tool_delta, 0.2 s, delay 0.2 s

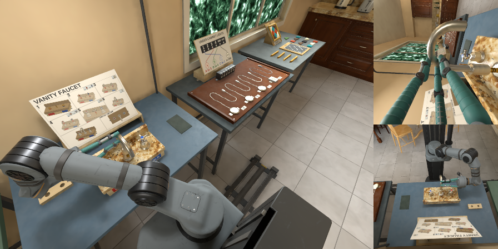R -298 531 410, 71 0 70, 50 70 -51, 24. Base. Camera 808, 0 74 67, 100 0 0

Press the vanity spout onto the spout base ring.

R494507499500500500486 B500500500
